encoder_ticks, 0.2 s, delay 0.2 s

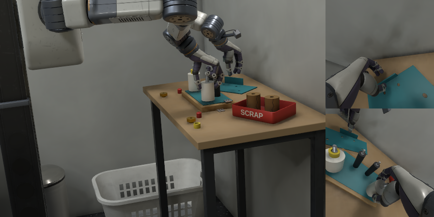R joints 92 26 -114 108 -135 66 -83, 547 -51 83, -1 0 -100, 100 3 -1, 40, tips 15 18 124, 24 73 125, 6 73 125, -10 43 56, -22 42 51. L joints 87 19 -115 58 61 -60 89, 742 208 56, 0 0 -100, -83 -56 0, 30, tips 15 -24 124, 24 -69 126, 6 -69 125, -10 -40 66, -21 -39 59. Torso joints 697. Base. Camera -4 -1795 540, 21 94 -28, 97 -24 -8
3100,2345,751,3271,513,2803,1100,40,15,18,124,24,73,125,6,73,125,-10,43,56,-22,42,51,3040,2270,740,2703,2747,1368,3064,30,15,-24,124,24,-69,126,6,-69,125,-10,-40,66,-21,-39,59,697,0,0,2048

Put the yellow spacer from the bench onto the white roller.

3139,2357,772,3293,561,2822,1078,56,15,11,124,23,81,125,6,82,125,-10,41,63,-21,39,57,3040,2270,740,2704,2746,1368,3064,30,15,-24,124,24,-70,126,6,-69,125,-10,-40,66,-21,-39,59,697,0,0,2048
